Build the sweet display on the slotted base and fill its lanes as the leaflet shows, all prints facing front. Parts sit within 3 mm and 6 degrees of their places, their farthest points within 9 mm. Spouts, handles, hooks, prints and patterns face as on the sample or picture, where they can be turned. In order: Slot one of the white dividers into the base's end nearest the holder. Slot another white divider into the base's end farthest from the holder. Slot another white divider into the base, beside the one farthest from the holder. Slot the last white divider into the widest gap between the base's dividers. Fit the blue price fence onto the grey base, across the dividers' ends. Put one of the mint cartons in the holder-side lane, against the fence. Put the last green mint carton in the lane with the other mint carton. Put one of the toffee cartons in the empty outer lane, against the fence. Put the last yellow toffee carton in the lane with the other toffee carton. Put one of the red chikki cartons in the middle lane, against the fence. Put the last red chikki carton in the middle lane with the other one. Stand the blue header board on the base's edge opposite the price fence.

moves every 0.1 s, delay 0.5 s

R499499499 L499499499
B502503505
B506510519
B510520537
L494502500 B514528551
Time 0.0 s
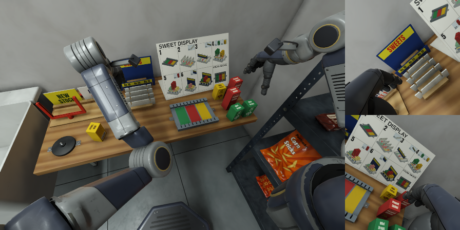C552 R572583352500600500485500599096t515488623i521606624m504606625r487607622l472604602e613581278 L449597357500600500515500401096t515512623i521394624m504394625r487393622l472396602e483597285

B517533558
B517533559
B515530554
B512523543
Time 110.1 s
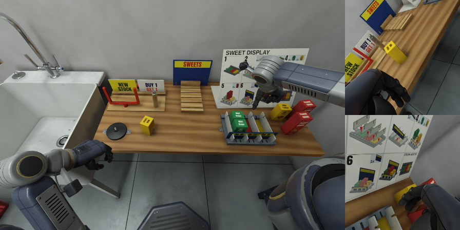C552 R599619357505600492583500555065t515507624i524587625m506587626r490540565l478539558e614545282 L437630297500600500448500415014t515468624i524439626m507440625r490460566l478460559e444635232

R534506507500474496500
R526509505500480497500
R516510503500486498500e501517500
R507507500501493499500e501510500
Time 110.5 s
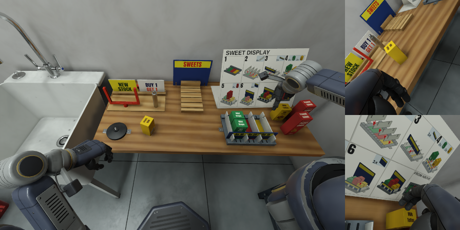C552 R618621362514599492546501589065t515507624i524587625m506587626r490540566l478539560e619547269 L437630297500600500448500415014t515468624i524439626m507440625r490460566l478460559e444635232

R501502499501498499500e500503500 Le499500502
hold
hold
R500498499500500500500
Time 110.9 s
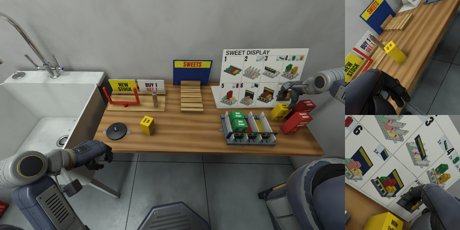C552 R632623365519598497513500599065t515507624i524587625m506587626r490540566l479539559e621556264 L437630297500600500448500415014t515468624i524439626m507440625r490460566l478460559e444635232

R500499499
R499501499t500505500i500495500m500495500
R498507499
R498513498t500505500i500495500m500495499
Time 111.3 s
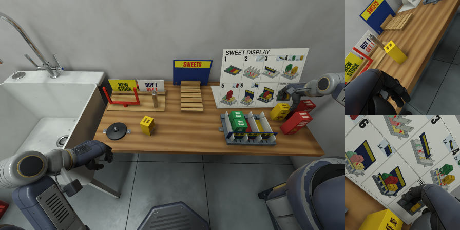C552 R635626366521598500503500600065t515507624i524587625m506587626r490540566l479539559e621558264 L437630297500600500448500415014t515468624i524439626m507440625r490460566l478460559e444635233

R499518498t500504500i500495500m500494499
R500519498t500504500i500495500m500495500
R499516499t500504500i500495500m500495500
R499511499t500504500i500495500m500495500e499505503
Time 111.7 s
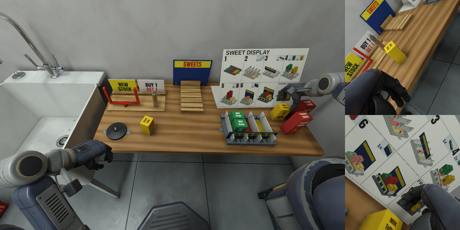C552 R635627366521598500503500600063t515508624i524586625m506586626r490540566l479539559e621558264 L437629297500600500448500415014t515468624i524439626m507440625r490460566l478460559e444635233

Rt500504500i500495500m500495500e499501502
Rt500504500i500495500m500495500 Le499501501
R499499499t500499500i500494500m500498500e500499501
Rt500503500i499499500
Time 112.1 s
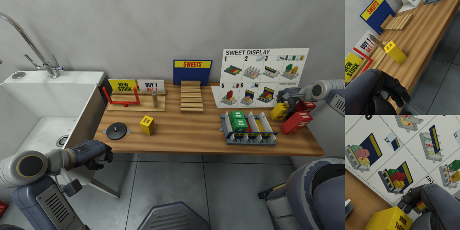C552 R635634365521598499503500600050t515514624i524579625m506578625r490540566l479539559e621563264 L437629297500600500448500415014t515468624i524439626m507440625r490460566l478460559e444635233

Rt501508499i499498499m500497499r500500498l500500499 L499499499500500500500
Rt501514498i499497499m500495499r500500497l500500497
R499496498i500495499
R496486496t501512498i500493499m500494498r500500497l501500497
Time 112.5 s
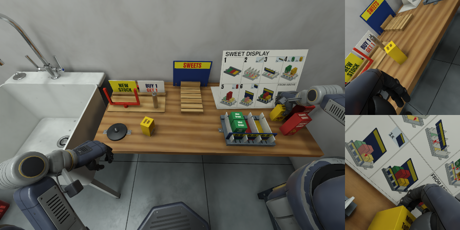C552 R635638365521598500503500600042t515517624i524574626m506573625r490540566l479539559e620565265 L437630297500600501447500415014t515468624i524439626m507440625r490460566l478460559e444635232

R490475492m500493498r500500497
R478467483l501501498 L499500499
R467465474r500500497l500500498e502469476
R460469469e500468475
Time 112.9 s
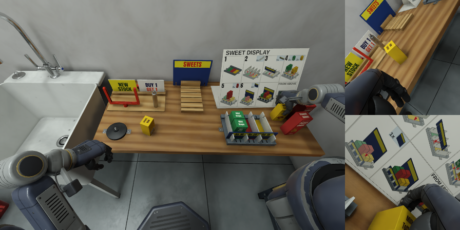C552 R635637365521598499503500600040t515518624i524573625m506573625r490540565l479539558e620564265 L437630297500600500448500415014t515468624i524439626m507440625r490460566l478460559e444635232

R457476466r500501497l500500498e498472476
R455483466e497478478
R458491469e497485483
R470501477r499501498l500501499
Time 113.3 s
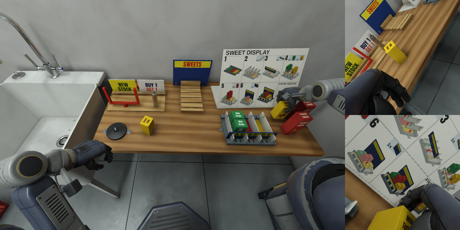C552 R630628362521598500503500600039t515518624i524572625m507572625r490540561l479540555e621557260 L436630297500600500448500415014t515468624i524439626m507440625r490460566l478460559e444635232

R483506486
R493505494
R497501498t500512498r500502499l500501499
hold
